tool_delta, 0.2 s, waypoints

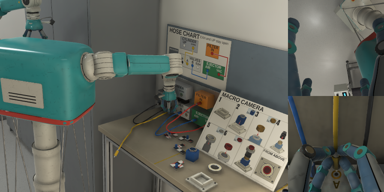R 161 775 1741, 7 100 5, 13 -6 99, 13, tips 0 -11 121, 11 0 123, 0 16 122, -14 0 122. L -520 408 1671, 1 100 0, 95 0 -32, 126, tips 0 73 123, 73 0 123, 0 -73 123, -73 0 123. Camera 835, 1 37 93, 100 -3 0

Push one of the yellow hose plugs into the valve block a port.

R494505501499498500487t500508496i483500491m500483491r517500491 L500500500
